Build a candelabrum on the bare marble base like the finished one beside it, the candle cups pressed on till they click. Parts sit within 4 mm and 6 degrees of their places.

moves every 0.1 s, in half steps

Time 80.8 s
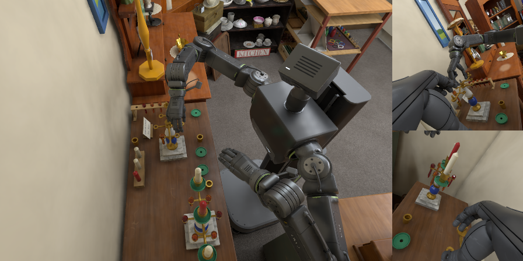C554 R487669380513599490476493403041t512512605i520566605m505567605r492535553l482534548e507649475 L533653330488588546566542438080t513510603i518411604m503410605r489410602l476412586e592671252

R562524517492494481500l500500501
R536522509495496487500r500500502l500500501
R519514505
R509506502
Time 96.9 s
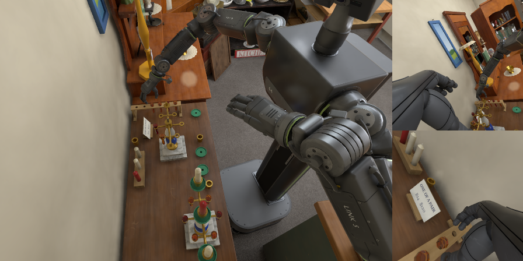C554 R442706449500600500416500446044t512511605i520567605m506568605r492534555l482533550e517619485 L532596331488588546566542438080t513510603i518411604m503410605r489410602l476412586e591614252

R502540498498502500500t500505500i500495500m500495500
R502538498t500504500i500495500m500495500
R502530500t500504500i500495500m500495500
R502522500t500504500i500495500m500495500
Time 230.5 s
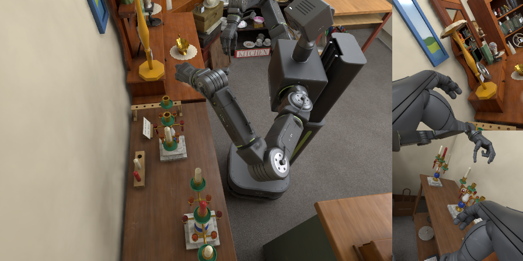C554 R543653479515596477438491422050t513508605i520571606m505570605r491534555l482533550e595631564 L492631404487588547567542439049t513492605i520429606m506429605r492466556l482467550e555645324

L458526449489480496500t500498500i500501500m500502500r500500499l501500500
L438534432485472495500t500492500i500503500m500504500
L422540423482468491500t500503500i500501500m500500501r500500501
L414542421480464490500
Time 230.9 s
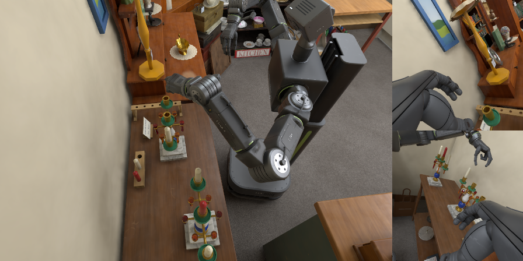C554 R543653479515596477438491422050t513508605i520571606m505570605r491534555l482533550e595631565 L482637394484591537577535447040t513485605i520432605m506433605r492466555l482467550e555645324

L410542421480464490500m500499500
L408544424480464490500
L411548425482466489500
L411552427484466489500e464492527
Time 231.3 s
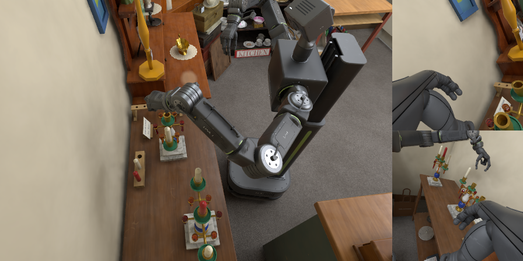C554 R543653479515596477438491422050t513508605i520571606m505570605r491534555l482533550e595631565 L465645380485596523589524461044t513489604i520432605m506432605r492466556l483467550e549645327

L411556427486468488500
L413560429487468486500
L418570432489470486500
L422578433491472485500
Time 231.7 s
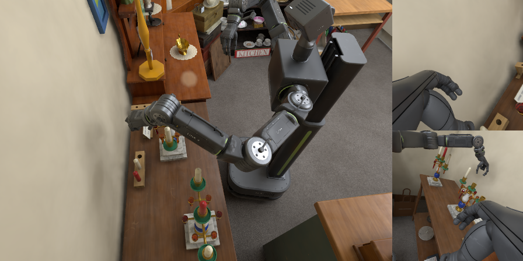C554 R543653479515596477438491422050t513508605i520571606m505570605r491534555l482533550e595630565 L450656367490599514596513477044t513489604i520432605m506432605r492466556l483467550e542645333

L432588433493474487500
L443594436493474487500
L458604441494476489500
L468610447494478491500
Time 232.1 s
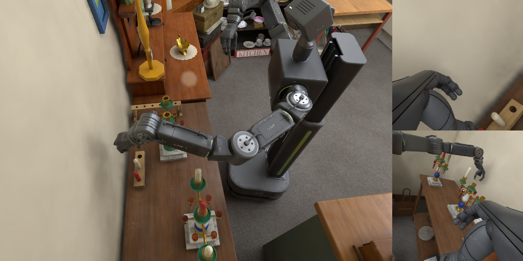C554 R543653479515596477438491422050t513508605i520571606m505570605r491534555l482533550e595630565 L440670357496599510599505490044t513489604i520432605m506432605r492466556l483467550e535648340

L480618457493482493500
L488620470489484496500e490540510
L494608481487488498500e497534505
L498588490490492500500
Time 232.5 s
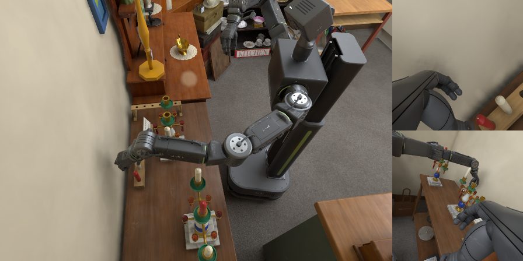C554 R543653479515596477438491422050t513508605i520571606m505570605r491534555l482533550e595630565 L435694349500600504600500502044t513489604i520432605m506432605r492466556l483467550e534655342

L502558498492496500500
L502536500
L502516502
hold
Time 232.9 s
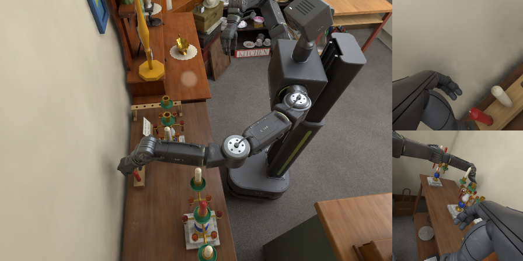C554 R543653479515596477438491422050t513508605i520571606m505570605r491534555l482533550e595631565 L435702348500600500600500503044t513489604i520432605m506432605r492466556l483467550e533658343

hold
hold
L504518501t500495500i500505500m500505500
L504538501498498502500
L504552499t500495500i500505500m500505500
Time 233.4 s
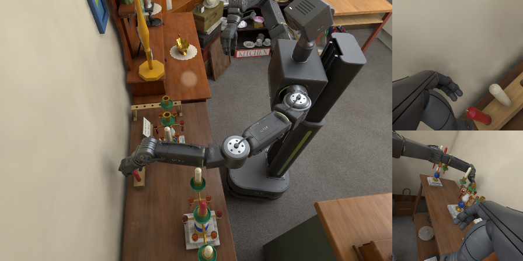C554 R543653479515596477438491422050t513508605i520571606m505570605r491534555l482533550e595631565 L435705348500600500600500504038t513486604i520436605m506436605r492466556l483467550e534659343

L504548499t500496500i500505500m500505500
L504538501500500500500t500496500i500505500m500505500
L502526502t500496500i500505500m500505500
L502514502t500496500i500505500m500505500
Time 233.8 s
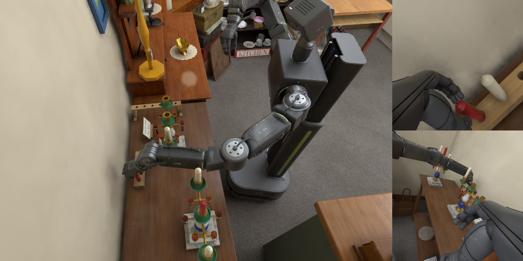C554 R543653479515596477438491422050t513508605i520571606m505570605r491534555l482533550e595631565 L436713348500600500600500504027t513482604i520441605m505441605r492466556l483467550e534663343

Lt500496500i500505500m500505500
Lt500496500i500505500m500505500
Lt500496500i500505500m500505500
Lt499496500i500505500m500505500
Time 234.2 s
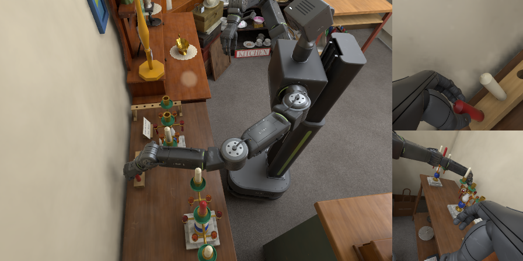C554 R543653479515596477438491422050t513508605i520571606m505570605r491534555l482533550e595631565 L436714348500600500600500504018t513478604i520447605m505447605r492466556l483467550e534663343

Lt499496500i500505500m500505500
Lt500498499i500501499m500501499
Lt501493498i499502499m500502498r500500499l500500499
L502496500t501488496i499504498m499504497r500500497l500500498
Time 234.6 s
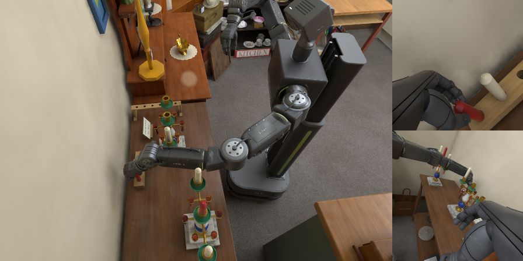C554 R543653479515596477438491422050t513508605i520571606m505570605r491534555l482533550e595631565 L436714348500600500600500504015t513477604i520449605m506449605r492466556l483467550e534663343

L502492500t501487496i499506498m499505497
L502480500t501488497m500506498l501500498
L504466501t501489497r500500498l501500498
L504450501r500500498
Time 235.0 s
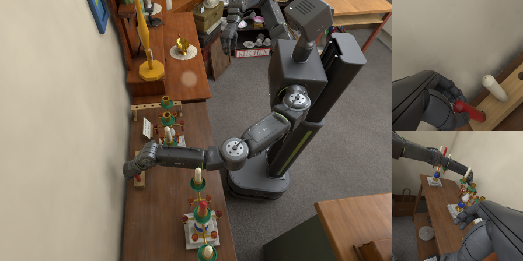C554 R543653479515596477438491422050t513508605i520571606m505570605r491534555l482533550e595631565 L435712348500600500600500504013t513475604i520449605m505449605r492466553l483467548e534662343

L502436502500502500500r500500498l500500498
L501414504500508500500
L499394506500514500500r500500498l500500498e489454508
L496378513500518500500
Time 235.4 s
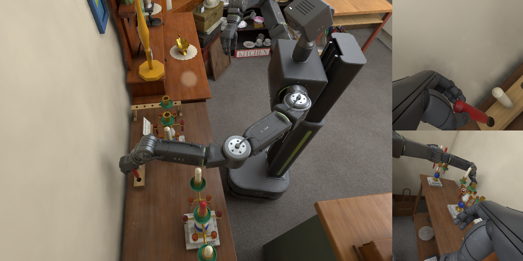C554 R543653479515596477438491422050t513508605i520571606m505570605r491534555l482533550e595631565 L435697349500600499600500500013t513475604i520449605m506449605r492467551l482467545e534657342

L495372519498520500500
L500370522498520500500r500499498l500499499
L511372524498520500500
L523378534500520500500
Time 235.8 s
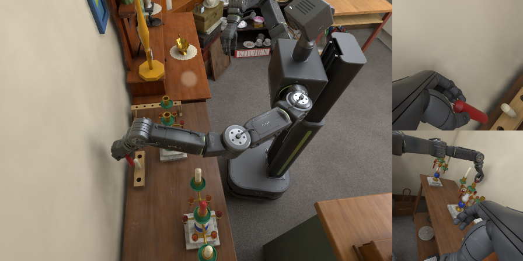C554 R543653479515596477438491422050t512508605i520571606m505570605r491534555l482533550e595630565 L435675352499600499599500488013t513475604i520449605m506449605r492466548l482466544e531647346

L534386549500518500500
L540402572500516500500e514460497
L544418591500516502500r499499499l500499499e515460493
L548436603500516500500e519456492
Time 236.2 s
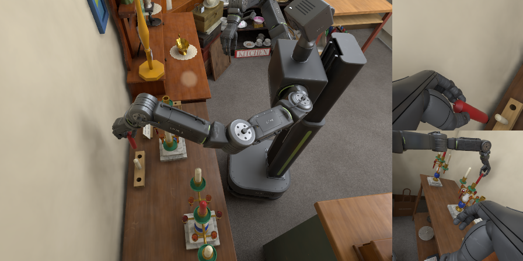C554 R543653479515596477438491422050t512508605i520571606m505570605r491534555l482533550e595631565 L441657363499600499598501478013t513475604i520449605m506449605r492465548l482466544e533639346

L551448608500516500500e519452494
L557454609500514500500e522446496
L565456606502516500500e522446498
L580456589502518500500e532450488
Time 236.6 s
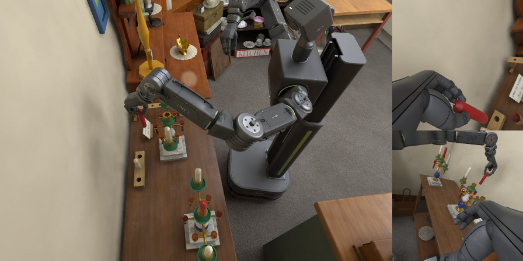C554 R543653479515596477438491422050t513508605i520571606m505570605r491534555l482533550e595631565 L451648382498600498595502469013t513475604i520449605m506449605r491465547l482465543e537630344

L592458566504518497500e542456476
L593468531504518497500e548470464
L582480505504516497500e544488461
L556496493503512495500
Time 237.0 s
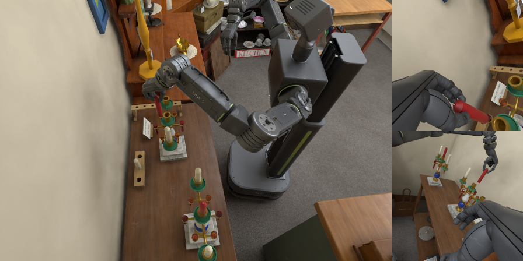C554 R543653479515596477438491422050t513508605i520571606m505570605r491534555l482533550e595631565 L466642390498600499591502459013t513475604i520449605m506449605r491465547l482465543e545624338

L532506496501508496500
L514510499
hold
hold
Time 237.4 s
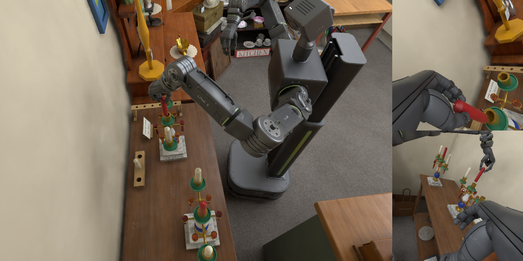C554 R543653479515596477438491422050t513508605i520571606m505570605r491534555l482533550e595631565 L470643389499600500590500455013t513475604i520449605m506449605r491465547l482465543e547625336

hold
L502498500502500500500
L502498500t502489497r500499499
L503502506500500500500
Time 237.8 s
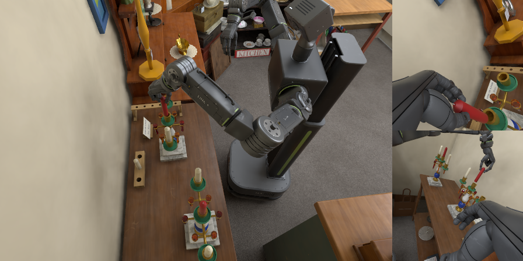C554 R543653479515596477438491422050t513508605i520571606m505570605r491534555l482533550e595631565 L470643389500600500589500455013t513475604i520449605m506449605r491465547l482465543e547625336

L507508515498500502500
L508514519
L507518513
L503522506
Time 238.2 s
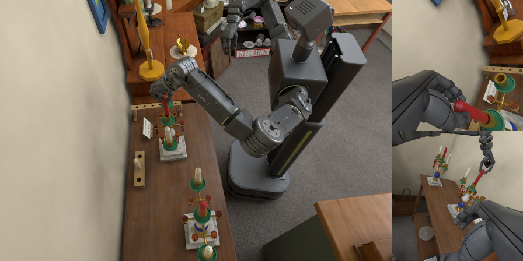C554 R543653479515596477438491422050t513508605i520571606m505570605r491534555l482533550e595631565 L471645392499600500589501455013t514475604i520449605m506450605r491464547l482465543e547626336

L502530500
L502530498
L504524499
L502514500
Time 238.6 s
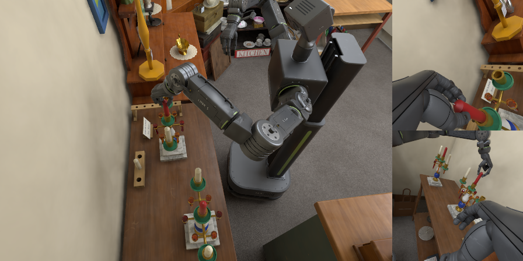C554 R543653479515596477438491422050t513508605i520571606m505570605r491534555l482533550e595631565 L471650392499600500589501455013t514475604i520449605m506450605r491464547l482465543e547628334

hold
L502502500
hold
hold
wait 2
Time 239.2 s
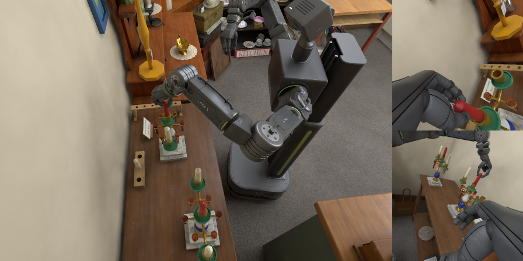C554 R543653479515596477438491422050t512508605i520571606m505570605r491534555l482533550e595631565 L471651392499600500589501455013t514475604i520449605m506450605r491464547l482465543e547628334

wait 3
L502496500t500494499i499503499m499503499
Lt499500500i500501500m500501500
L504494499t500501500i500499500m500499500
L504494499t500501500i500498500m501498500
L504480499t500502500i500497500m500497500
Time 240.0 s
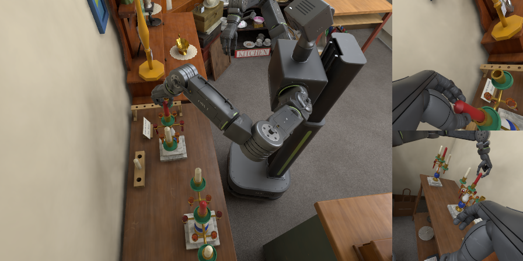C554 R543653479515596477438491422050t512508605i520571606m505570605r491534555l482533550e595631565 L471651392499600500589501455016t513477605i520448605m506449605r491464547l482465543e547628334

L502464500t500502500i500497500m500497500
L500450498504502499500t500508500i500491500m500490500r500501503l500501503
L494450491509504496500t500512500i500486500m500485500e494482513
L477476464513502493500t499510500r500502506l500502505
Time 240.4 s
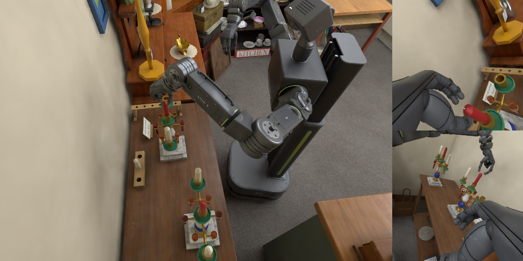C554 R543653479515596477438491422050t512508605i520571606m505570605r491534555l482533550e595631565 L470644391500600502589501454033t513484605i520439605m506439605r491465549l482466545e546626336

L457508435515498493500t499505500r500501503
L442540417511492494500l500500502
L435558413506486497500r500500502l501500501
L434566419502482498500l501500501
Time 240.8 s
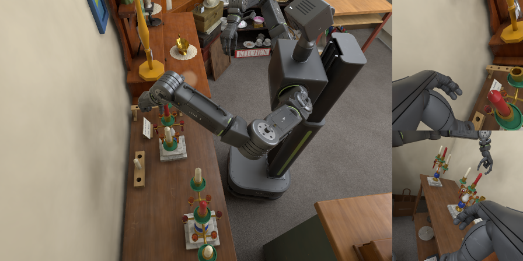C554 R543653479515596477438491422050t513508605i520571606m505570605r491534555l482533550e595630565 L461648379504599509591500458045t513489605i520432605m506432605r491466552l482467548e544630336

L435572425502480500500
L434578431504480497500r500500502l500500501
L433584437506480497500l500500501e464532527
L433590446507480497500e460534536
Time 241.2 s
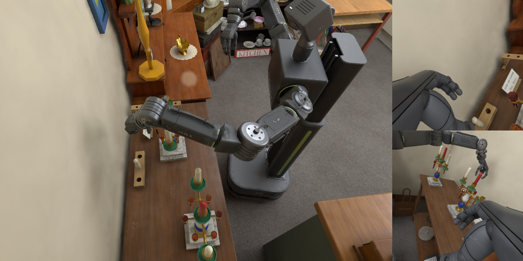C554 R543653479515596477438491422050t513508605i520571606m505570605r491534555l482533550e595630565 L449662367505599512595499468045t512489605i520432605m506432605r492466555l482467549e539635339

L437596455510480498500e456540539
L442604464510480498500
L450610471510482500500
L460616481508486500500
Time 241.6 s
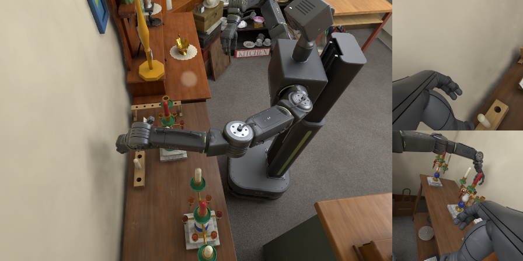C554 R543653479515596477438491422050t513508605i520571606m505570605r491534555l482533550e595630565 L438680360506598520598498479045t512489605i520432605m506432605r492466555l482467550e532643346

L470616490509488502500
L484602499507490503500
L493582505
L499552506502496502500
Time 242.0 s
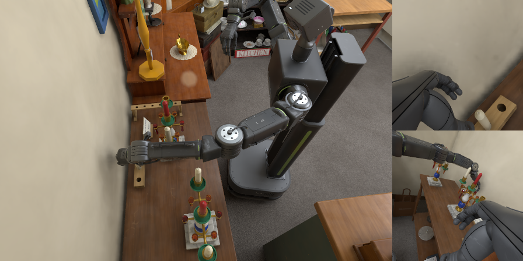C554 R543653479515596477438491422050t513508605i520571606m505570605r491534555l482533550e595630565 L433697359504597524599500485045t512489605i520432605m506432605r492466555l482467550e529654350

L501532506502498502500
L503514506
hold
hold
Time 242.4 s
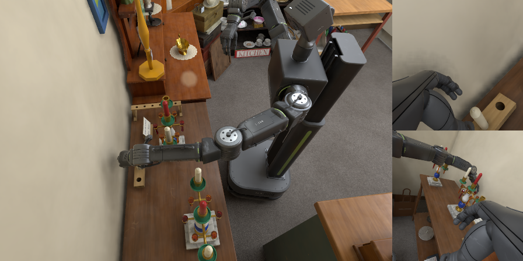C554 R543653479515596477438491422050t512508605i520571606m505570605r491534555l482533550e595630565 L433703360503597526599500486045t512489605i520432605m506432605r492466555l482467550e529656350

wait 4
L504498501
hold
hold
hold
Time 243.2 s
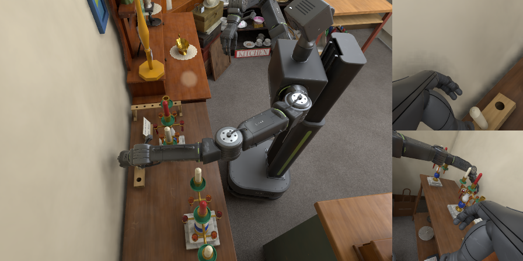C554 R543653479515596477438491422050t512508605i520571606m505570605r491534555l482533550e595630565 L433703360503597526599500486045t512489605i520432605m506432605r492466555l482467550e529656350

L505518507t500495500i500505500m499505500
L506538511500498498500
L507550515t500495500i500505500m500505500
L505546515t500496500i500505500m500505500
